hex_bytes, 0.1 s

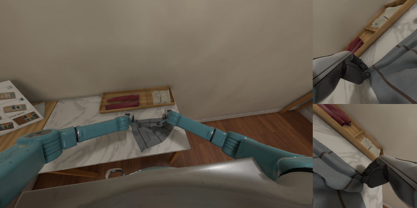R 78 677 384, 0 100 2, -3 -2 100, 0, tips 12 47 121, 19 54 124, 4 55 125. L -176 679 357, 0 100 2, 13 2 -99, 0, tips 19 -44 122, 22 -55 125, 5 -50 122. Base. Camera 1534, 0 79 61, 100 0 0

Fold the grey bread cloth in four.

8007FD7D480F8007E5FFF8008008008008008008008008008007FE7D77F47FF800FFF800800800800800800800800800800800800
